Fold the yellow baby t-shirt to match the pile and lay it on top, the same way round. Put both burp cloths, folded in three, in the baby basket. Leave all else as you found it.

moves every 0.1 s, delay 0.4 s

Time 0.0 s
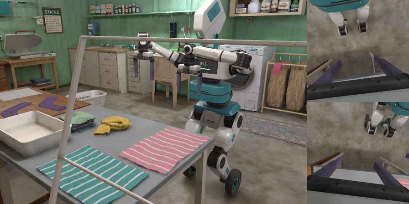C517 R483586660500600500577500436128e483531734 L552602618500600500577500436128e614546577

hold
R499497498
R498493495498500501500
R495486489496500503500
R492477483495500505500
R489469478494500506500
R487464474492500507500
R487462472491500507500e510483487
R487461472491500508500
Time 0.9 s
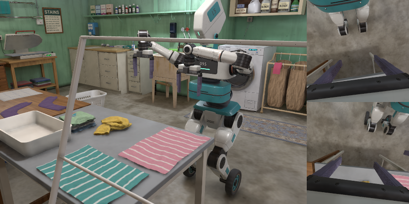C517 R481580655496600495577500436128e484529732 L552602618500600500577500436128e614546577

R487461472491500508500
R486461472491500508500
R487463474492500507500
R489467477493500506500
R491476482494500505500
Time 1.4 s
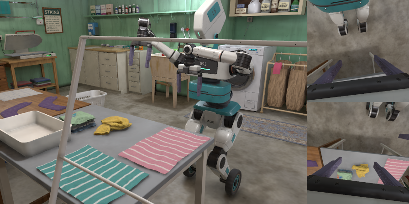C517 R474558640483596479577500436128e489520724 L552602618500600500577500436128e614546577

R494485488496500504500
R497492494
hold
hold
hold
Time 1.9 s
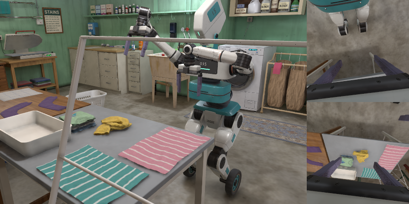C517 R469543628474591468577500436128e493516716 L552602618500600500577500436128e614546577

hold
B501500496
B502500486
B504500472
R499500501 L499500501 B507500458
R499500502 B509500447
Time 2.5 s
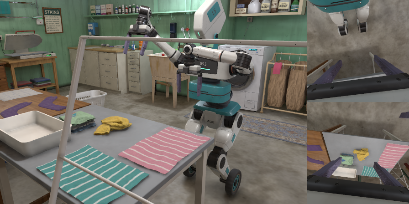C517 R468542628473591468577500436128e494516716 L552602618500600500576500436128e613546577

Re502498503 B510499439
B510499433
B511499429
B511499429
B511499432
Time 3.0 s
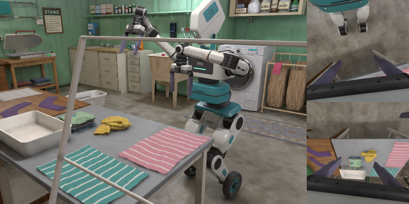C517 R456542650468591473564500424128e497515733 L537602625500600500564500424128e590546575

B510500437
B509500445
B507500456
B505500469
R500500499 B502500482
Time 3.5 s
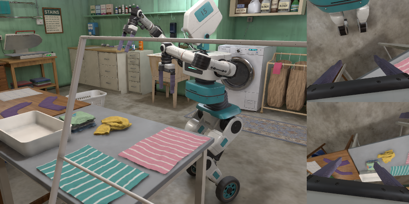C517 R445542687462591482542500409128e506515756 L516602642500600500542500409128e555546579

B503500494
R500500498 L501500499 B510500500
B522500501
R498501499500500500500 B535500501
L498501500 B546500500
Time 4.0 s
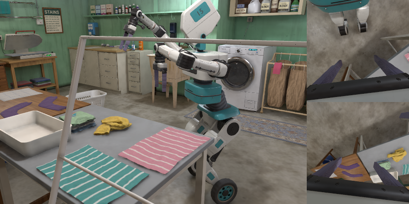C517 R444542702460591486532500405128e512515764 L510602650500600500532500405128e541546583

B554500500
R499501500 B559500500
B561500500
B560500500
B556500501
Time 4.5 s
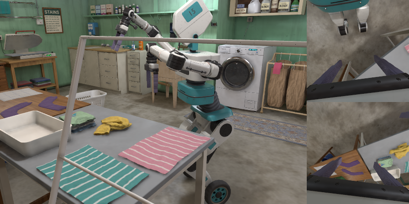C517 R424542695460591486532500405128e492515757 L490602643500600500532500405128e522546576

B549500501
B540500500
B529500500
B516500500
B505500502
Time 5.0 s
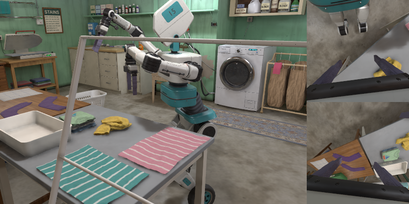C517 R393542684460591486533500405128e461515747 L460602632500600500533500405128e492547566

B501500510
B502500524
B505500538
R499501498 L500500498 B508500549
R500500498 B510500558
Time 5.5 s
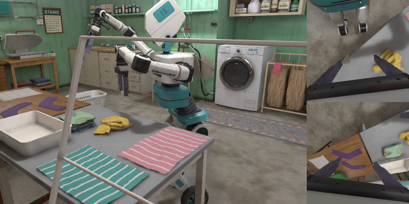C517 R386542680460591486534500406128e452515743 L452602629500600500534500406128e485547562

B511501566
B511501570
B511501571
R500500500 B510500570
B510500566
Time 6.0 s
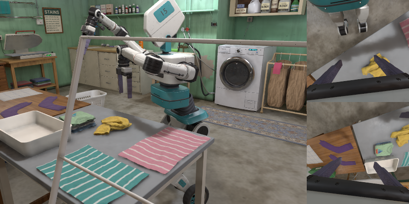C517 R382542647464591478552500414128e435515722 L458602610500600500552500414128e503547552

B509501560
B508501550
B506500539
R499500502 B504500526
R499500502 L499500501 B501500512
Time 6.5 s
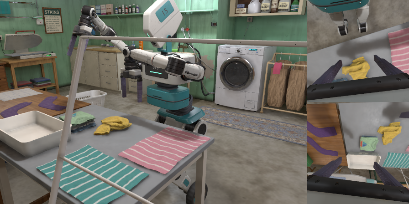C517 R388542605471591470572500431128e419515691 L470602589500600500572500431128e529547544

R500499502
hold
hold
hold
hold
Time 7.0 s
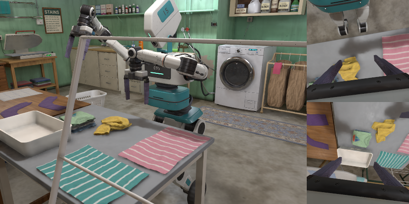C517 R392542592473591467578500437128e416515681 L476602583500600500578500437128e538547544

hold
R500502499 L500500500500498500500
R501503498500499500497 L500500500500495500497
R502506496501499499500 L500500500500491500500
R503510494502499499500 L500500500500488500493
R504513493502498499500 L500500500500485500500
R504513492501498499493 L499500500500483500490
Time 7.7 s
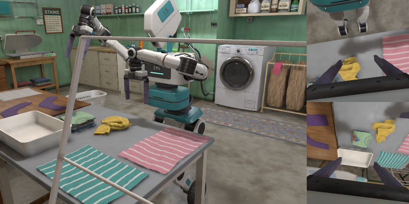C517 R392542592473591467578500437128e416515681 L475602583500600500579500439128e538546544

R505513492501498499500 L499500500500482500500
R505514492502498499496 L499500500500481500496
R505514492502497498500 L500500500500482500500
R505515492502497498497 L499500500500482500497
R505515492502498499500 L499500500500482500500
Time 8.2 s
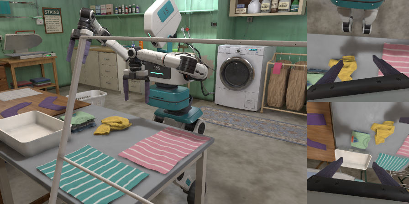C517 R394548588476592469580500440118e415517678 L475602583500600500593500463118e538545544

R506515491502498499497 L499500500500482500496
R505514492501498499500 L499500500500482500500
R505514492501498499496 L498500500500482500497e502494501
R506515492502498498500 L498500500500482500500
R506515492502497498497 L499500500500482500497
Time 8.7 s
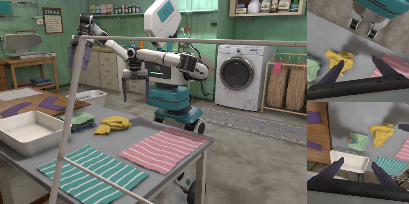C517 R397557584480594472583501444108e414519673 L475602583500600500600500498107e538543545

R506515492502497499500 L499500501501482501500
R506515492502498499496 L498500501500482501496
R506516492501498499500e501502493 L499500500500482500500
R506516492501498499497 L498500500500482500497
R506515493502498499500 L498500500500482500500
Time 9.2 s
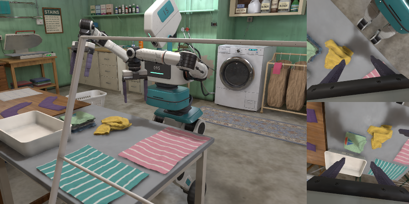C517 R400565579484595474585500448101e413522669 L474602583500600500594500533101e538541546

R506515492502498498497 L498500501500482500496
R507516492502498498500 L498500501500482500500
R507516493501498499496 L498500500500482500497
R507516493501497499500 L498500500500482501500e502493502
R507516492502497499497 L497501501500482502497
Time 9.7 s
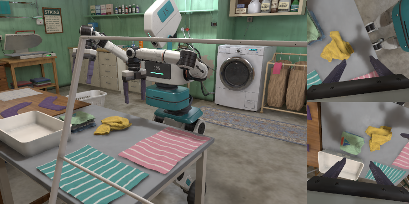C517 R404574575487596477587500451091e413524664 L473602583500600500577500564090e538539547

R507516492502497499500 L496502501499482503500
R507515492502497499497 L496503501499482503497
R508515493502497499500 L495503502499483503500
R509516492502497500497 L495504502499483503497
R508516492502497500500 L494505502500482503500
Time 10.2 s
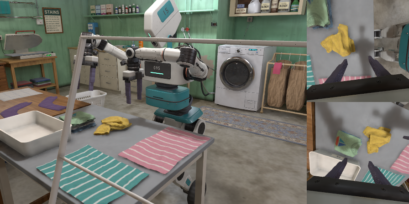C517 R408583571490597480590500455084e413528658 L472602584498600499550501587084e538536548

R508516492502497499497 L494506502500482503497
R508516492502497499500 L494507502499482503500
R508516492502497499497 L494507503499482503497
R508517492502497499500 L493507503499482503500
R508517492502497499497 L493508503499482503497
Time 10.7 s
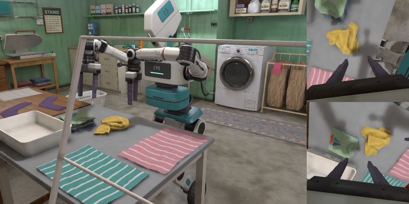C517 R412592566492598483592501461075e415531652 L469604585493600496517505598075e537534549

R508517492502497499500 L493509503499482503500e494495506
R508517492502497499497 L493510503499482503496e493495507
R508518493502497499500e506506488 L493511502500482503500e492497506
R508519493502497499497 L493511502500482503497
R508519493502497499500 L494511502499482503500
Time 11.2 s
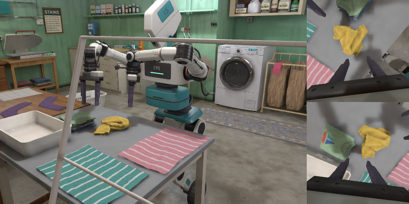C517 R417601562495599487594500466069e417536645 L465609586490599491482507598069e534532552

R508520493502497500497 L493511502499483503497
R507520494502497500500 L494511501499483503500
R506521494502497499497 L495513502499482504500
R506522495502497499500 L494517501499482504500
R506523495501497500500 L494519501500483504496
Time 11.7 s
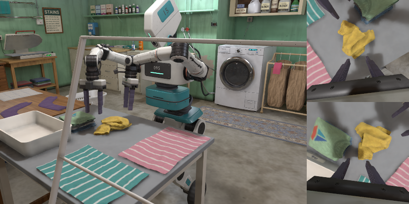C517 R421611558498600491596500472060e420542638 L461615587488598486449506586059e528531556

R505522495501497500500 L494520500500484504500
R504519496501498499500 L495519500500486504500
R503514497501499500500 L496514501500491503500
R502509499501499500500 L498508500500495502500
hold
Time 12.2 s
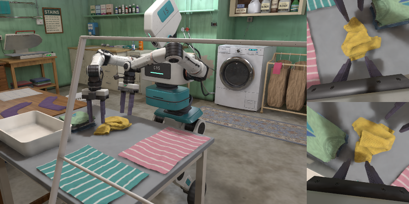C517 R425625555499600495598500478057e422549633 L458625588487597480421502561055e522533559

L500501500
hold
hold
hold
R500502499 L500502499
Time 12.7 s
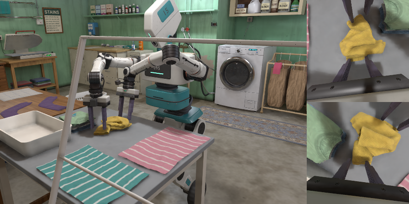C517 R426629554500600497598500480057e423552631 L456629588486597479415499553055e520535560

R500505499 L499504499499499500500
R500510500 L498508498
R499512500 L497511497
R499510500 L497509497
R500507500 L498506499
hold
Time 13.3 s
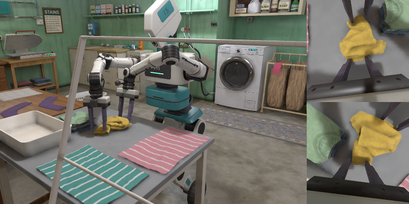C517 R426632554500600497598500480057e424553630 L456631588486596478415500552055e519536560

R500501500 L500501500
hold
hold
L500500500500500499500
hold
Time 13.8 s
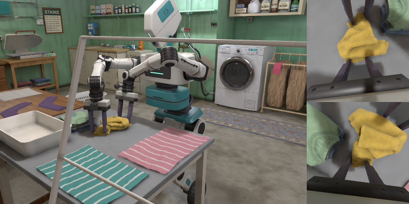C517 R426635554500600497598500480057e423555630 L455634587486596478415500552055e518538560

hold
R500502500 L500501500
R500503500 L500503500
R500504500 L500503500
R500504500 L500503500
R500504500 L500503500
L500504499
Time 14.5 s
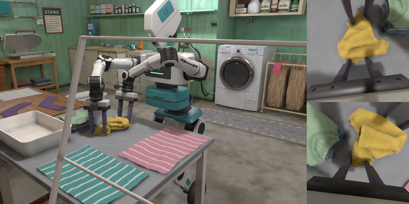C517 R426635554500600497598500480057e423555630 L455635587487597478415501552055e518538560

L500504499
L500504500
hold
R500505500 L500503500
R500505499500500501500
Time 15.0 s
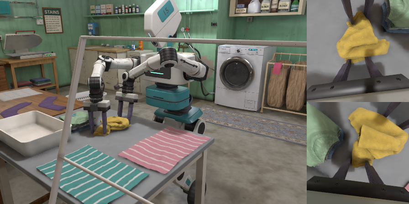C517 R426636554500600496598499480057e423555630 L455636587487597477415501553055e517538560

hold
R500504500
hold
hold
hold
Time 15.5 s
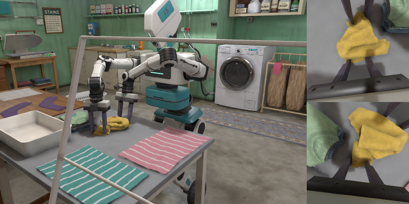C517 R426636554500600496598500480057e423555630 L455636587487596477415501553055e517539560

R500505500500500500490 L500503500501500501490
L500503500501500501490
R500504500 L500503499501500500490
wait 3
R499504500500500501492 L499503500500500501493
hold
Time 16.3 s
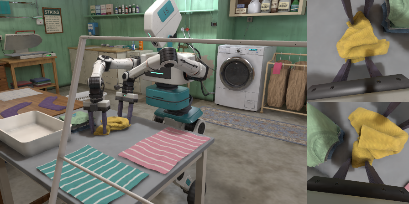C517 R426636554500600496598499480049e423555630 L455636587487597477415501553045e517539560

R498505500
L500503500501500500504
hold
hold
R498505500501500501490 L499504501501500501492
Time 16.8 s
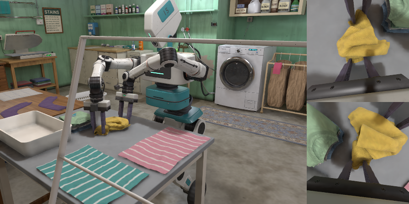C517 R426636554500600496598499479040e423555630 L455636587487596477415501553041e517538560

R498505500501500501490
R498505500500500501490 L500503500501500500500
hold
hold
R498504500
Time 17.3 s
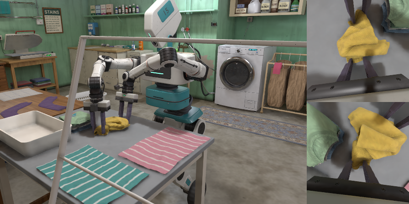C517 R426636554500600496598499480040e423556630 L455636587487596477415501553040e517538560

R498504500500500501493 L499504500501500500492
hold
hold
hold
R498504501501500501492 L499503500500500501492
hold
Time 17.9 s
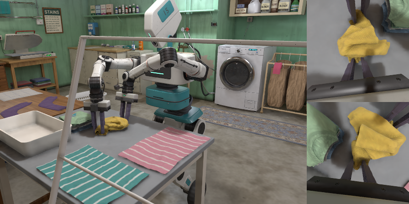C517 R427636554500600496598499479030e423555630 L455636587487597477415501553023e517539560

L500504501501500500500
R498505500
R498505500500500501492 L500504500501500500492
hold
hold
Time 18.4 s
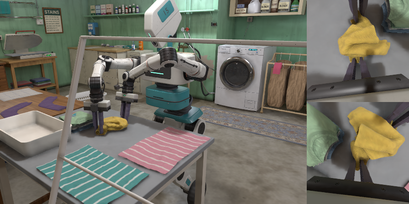C517 R426636554500600496598500479016e423555630 L455636587487596477415501553016e517538560

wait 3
R498504501 L499503500
hold
hold
R498505501 L500504500
hold
hold
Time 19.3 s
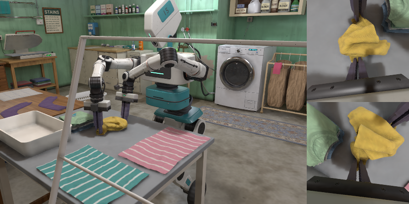C517 R426636554499600496598500479008e423555630 L455636587487596477415501553007e517539560

hold
hold
L500503500
hold
L500504500500500500495
hold
hold
L500503500501500500500
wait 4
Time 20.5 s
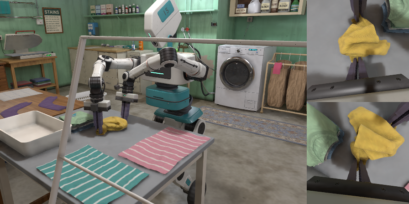C517 R426636554499600496598500479009e423555630 L455636587487596477415501553004e517538560

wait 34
R499501500 L500500501
R499496499501501500500 L501495501501501501500
R500487497501503501500 L504485501501502501500
R501477495500504501500 L507477501502502501500
R501471496500507501495 L510471501501504501500
R498469497499510501500 L512469501500507500500
R496468499498513502500 L515468500499509498500
R494468500497515502500 L519469500499511497500
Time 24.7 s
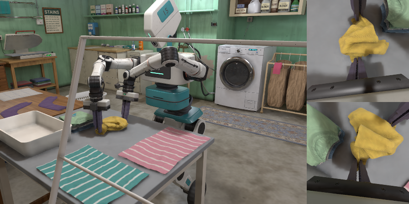C517 R426632553498600497597501476007e425553629 L456631587485597479416499554004e522535558

R493470501496516501500 L520470498498511497500
R492471502496516501500 L520471497498511498500
R492472504496516501500 L519473495498512497500
R493474504496516501500 L517475492498512497500
R494477505497516500500 L514477490498512497500
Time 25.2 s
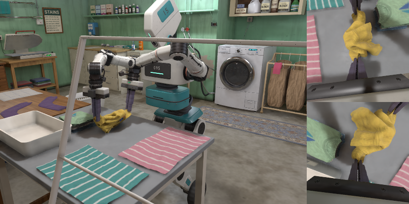C517 R424614552495600494589502455004e426544632 L465614587483597481426501567004e534527555

R494479507497516499500e499484511 L513478489497513497500
R494480509496516499500 L512480488497513497500
R495480511496516499500 L512481488497513497500
R495482512496516499500 L511482486496514498500e519497497
R496482513496516499500 L511482486496514498500e519497498
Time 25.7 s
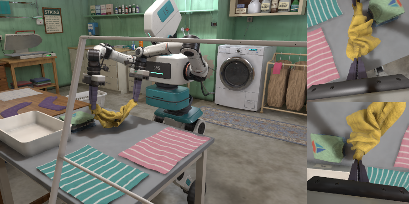C517 R421600554491599489571498429004e424535638 L474599583483597480444507582004e547524552

R497482514496517499500 L511482486497513497500
R497483514497517499500 L510483486497513497500
R497484515497516499500 L509484486497514497500
R498484515496516499500 L508484486497514497500
R498483514496516499500 L507483487497513498500
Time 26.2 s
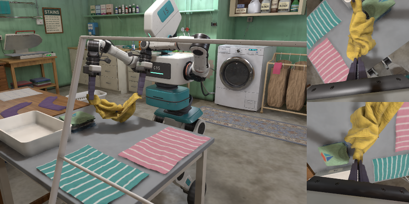C517 R418588561488598483542490410004e421527648 L482587575483596479470515594004e557523550

R499483514497516499500 L507483487496513498500
R500483513496516498500 L506483486496514497500
R501483513496516497500 L504483486496514497500
R502483513496516497500 L502483485496514497500
R502483514496516497500e503488517 L500483482496514497500
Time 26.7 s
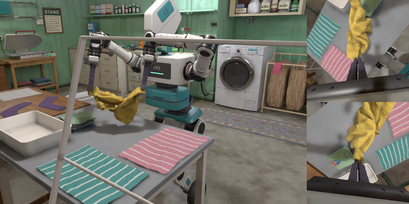C517 R416579569484597481516483403004e420520657 L486579569481596478493521598004e565524548

R503483515495516497500 L498484481496514497500
R503483515495516497500 L497484480495514497500
R504484515496516497500 L496483479495514497500
R505484515496516497500 L494483478496514497500
R506484515496516498500 L493484478496514497500
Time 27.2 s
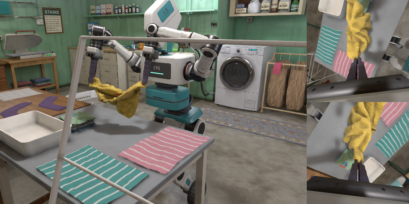C517 R417570576483596478484475405004e420514667 L487569560481595477521527594004e567525548

R506484516496516497500 L492485478495514498500
R506485514496515497500 L492486479495513498500
R505488512497512498500 L492488482496511498500e495496503
R504492509498508499500 L494492487498508498500
R503495505499505499500 L497495493499505499500
